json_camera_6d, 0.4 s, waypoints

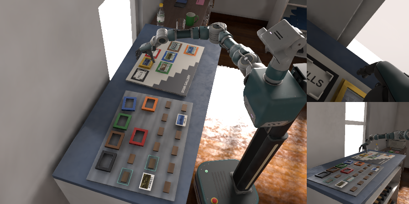R -52 -282 1677, -1 66 75, -94 -26 22, 96, tips 15 -11 123, 24 103 125, 7 105 125, -10 40 66, -22 39 59. Base. Camera 1144, 1 -66 -75
{"arm": {"position": [-0.052, -0.282, 1.677], "rotation": [-0.341, 0.704, -0.623, -0.940, -0.263, 0.217], "gripper": 0.096, "thumb": [0.015, -0.011, 0.123], "index": [0.024, 0.103, 0.125], "middle": [0.007, 0.105, 0.125], "ring": [-0.010, 0.040, 0.066], "little": [-0.022, 0.039, 0.059]}, "base": [0.000, 0.000, 0.000]}

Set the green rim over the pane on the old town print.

{"arm": {"position": [-0.094, -0.176, 1.578], "rotation": [-0.383, 0.691, -0.613, -0.923, -0.293, 0.247], "gripper": 0.095, "thumb": [0.015, -0.010, 0.123], "index": [0.024, 0.103, 0.126], "middle": [0.007, 0.104, 0.125], "ring": [-0.010, 0.040, 0.067], "little": [-0.021, 0.039, 0.059]}, "base": [0.000, 0.000, 0.000]}
